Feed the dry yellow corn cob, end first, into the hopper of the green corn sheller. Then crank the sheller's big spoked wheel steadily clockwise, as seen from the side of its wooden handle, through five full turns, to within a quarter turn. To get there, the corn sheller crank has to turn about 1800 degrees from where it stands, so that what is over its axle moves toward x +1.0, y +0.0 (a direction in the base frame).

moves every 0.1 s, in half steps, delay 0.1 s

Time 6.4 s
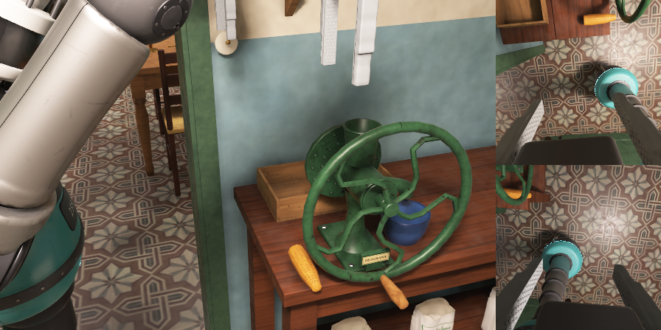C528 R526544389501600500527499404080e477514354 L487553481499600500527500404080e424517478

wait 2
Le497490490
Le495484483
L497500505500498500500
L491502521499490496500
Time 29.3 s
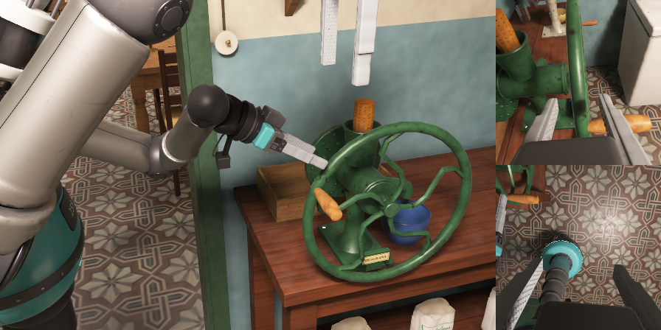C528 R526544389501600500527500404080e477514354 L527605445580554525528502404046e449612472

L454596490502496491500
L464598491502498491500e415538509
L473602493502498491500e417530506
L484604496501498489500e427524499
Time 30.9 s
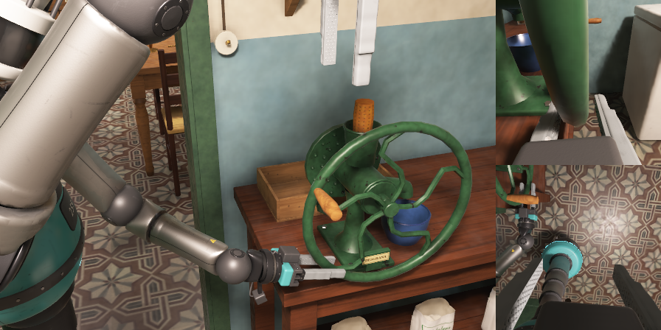C528 R526544389501600500526499404080e477514354 L542670449592527528530496405036e429633459

L500498500500500500464
hold
hold
hold
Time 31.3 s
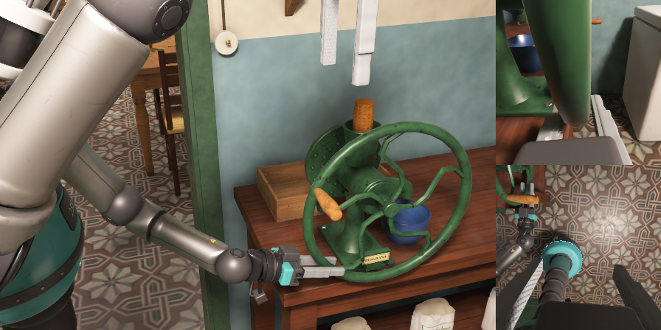C528 R526544389501600500526500404080e477514354 L542670449592527527530496405023e429633459

hold
hold
L499498498
L491488496501500502500
L479474493500500506500
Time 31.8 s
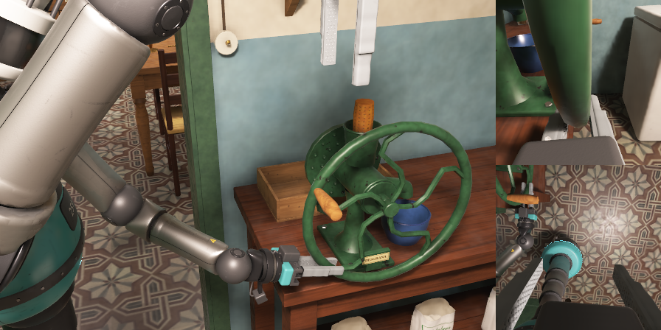C528 R526544389501600500527499404080e477514354 L542670449592527527530496405020e429633459

L464452491500498508500
L455430488500500508500
L453408486501500510500e481480545
L458392489501500510500e496474545
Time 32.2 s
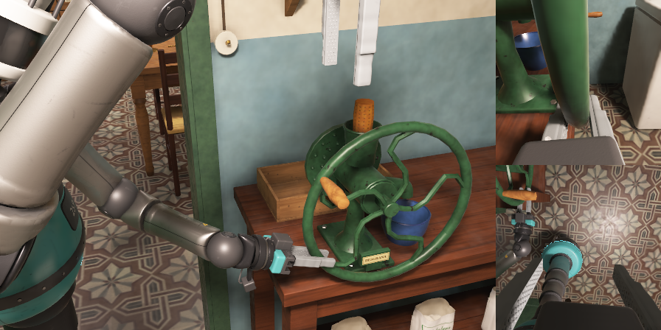C528 R527544389501600500527500404080e477514354 L536662447589536528531497405020e425631464

L466370489501502510500e513472538
L482380495501502510500e528470527
L497370497501502510500e547466520
L510372499500502508500e561462512
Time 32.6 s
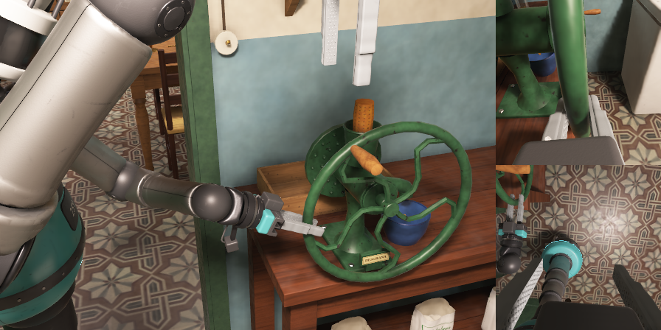C528 R527544389501600500527499404080e477515354 L530640446584547527530500405020e427626472

L526370503500502508500e572456507
L537386506498502509500e577452500
L553390510498504507500e578446495
L562400514498504507500e576440491
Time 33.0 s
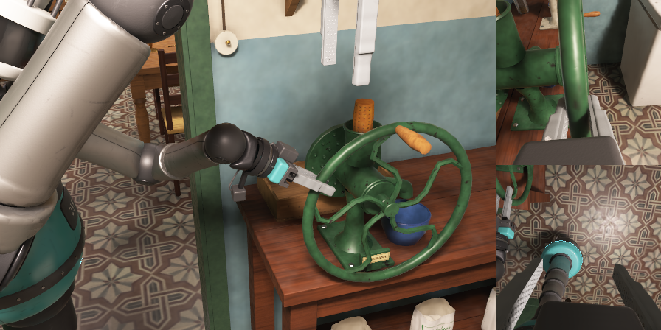C528 R526544389501600500526499404080e477514354 L536618448579556525529502404020e442617473

L575408517498502507500e573436486
L584418518498502507500e571432478
L591432521496504507500e563432474
L597442521497502505500e558428469
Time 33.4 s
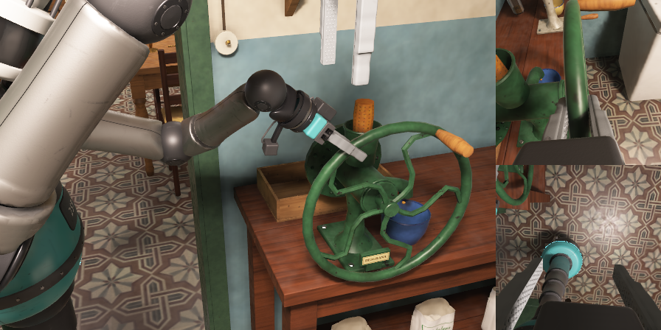C528 R526544389501600500526499404080e477514354 L551603452574564522527503404020e458603470

L597456521497502503500e549432466
L590466519496502501500e541438462
L572476513e532452466
L554480508498502494500e520466476
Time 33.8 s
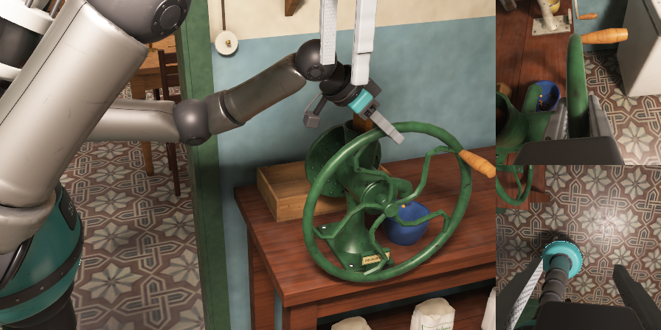C528 R526544389501600500526499404080e477514354 L569598456568570520525503403020e470589462

L532480504e511482487
L520480499500500492500e501490498
Le499494502
hold
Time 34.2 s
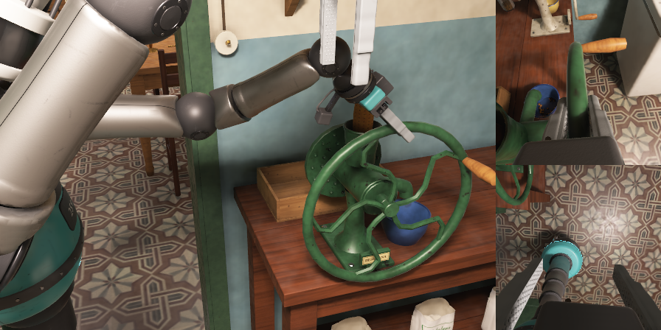C528 R526544389501600500527499404080e477514354 L572598457568571520525503403020e472584458

hold
L514492498500500492526
L507492496501500489500
L485492490501500489500
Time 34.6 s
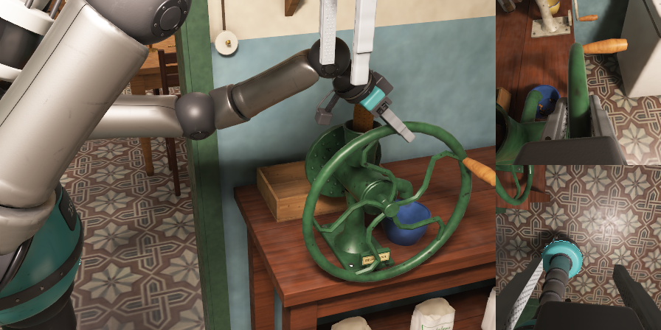C528 R526544389501600500527499404080e477515354 L573597458570569520525502403028e472584459

L449514489503498495500
L423520484502498493500
L407528480504498491500
L406542476504498491500
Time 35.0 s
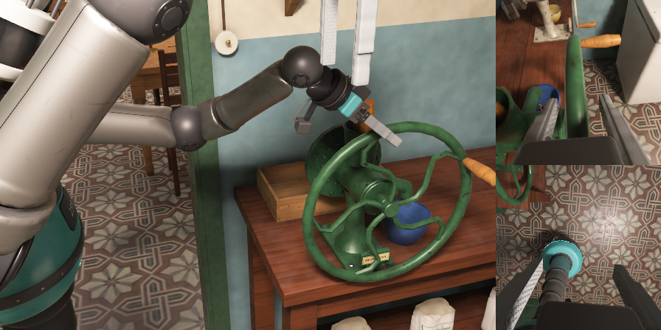C528 R526544389501600500527499404080e477515354 L561598454574564521525502403046e467593464

L409554478504496491500
L416566480503496489500e429564528
L424578482503496489500e424560525
L436588485503498489500
